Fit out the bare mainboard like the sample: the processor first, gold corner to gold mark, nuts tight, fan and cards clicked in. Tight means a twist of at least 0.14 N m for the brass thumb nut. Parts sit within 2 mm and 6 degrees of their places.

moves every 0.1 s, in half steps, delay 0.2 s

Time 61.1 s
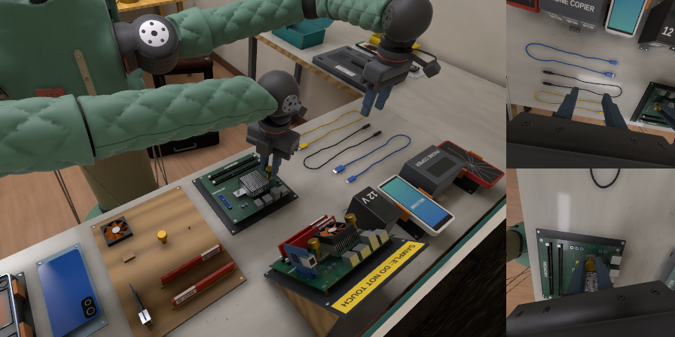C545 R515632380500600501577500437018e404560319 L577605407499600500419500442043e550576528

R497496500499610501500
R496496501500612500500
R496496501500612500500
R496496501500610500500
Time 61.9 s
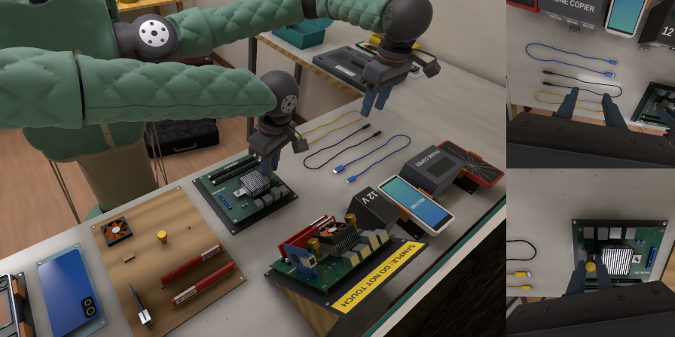C545 R515632380501600500427501431018e404542327 L577605407499600500419500442043e550576528

R496496501499616501500
R496496501499618501510
R497496503499586501509
R497496500499538501500
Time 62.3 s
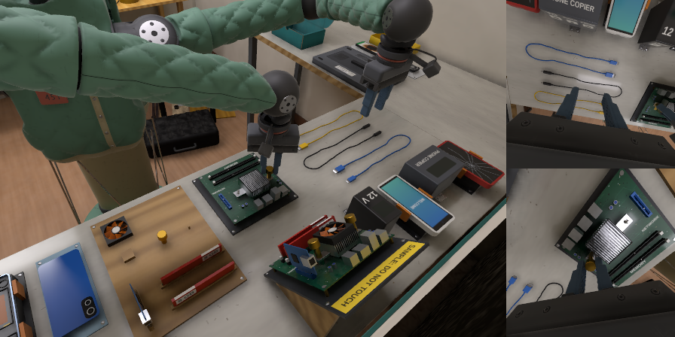C545 R515632380500600500401500512018e404531334 L577605407499600500419500442043e550576528

R497494500500508500500
hold
R497496500500468500500
R497498503500420500500
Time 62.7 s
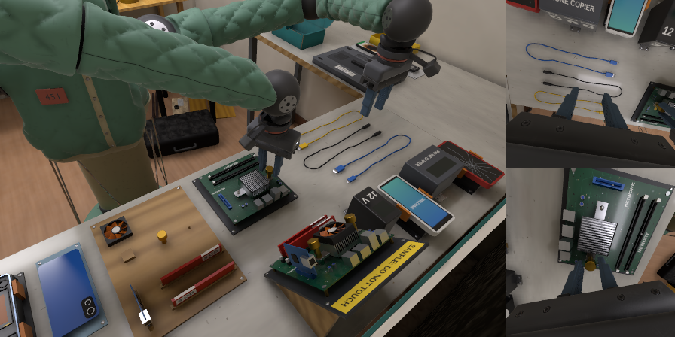C545 R515632380500600500413500549027e405526339 L577605407499600500419500442043e550576528

R497498500500392500500
R497498500500384500500
R499498501499384499500
R497496503499386499500
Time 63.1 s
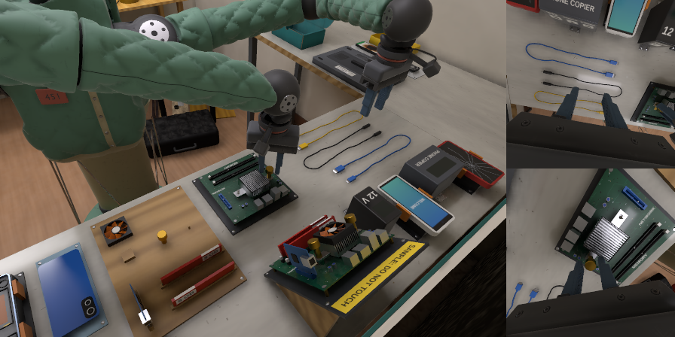C545 R515632380500600500400500501027e404533333 L577605407499600500419500442043e550576528

R497496503500390500500
R497498503500388500500
R497498500500390500500
R497498500500392500500
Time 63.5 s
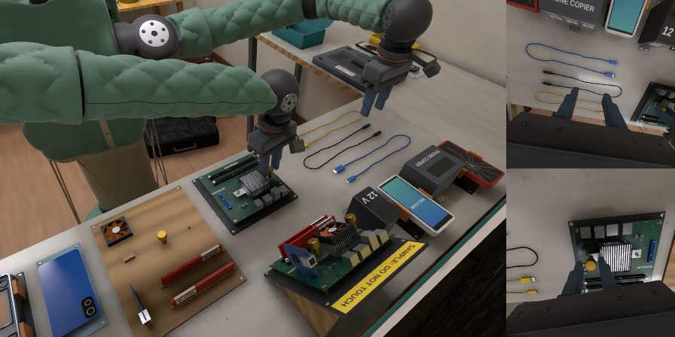C545 R515632380500600500435500424027e404544326 L577605407499600500419500442043e550576528

R497496500500390500500e510546490
R496498501500386500500
R497496503500390500500
R499498501500390500500
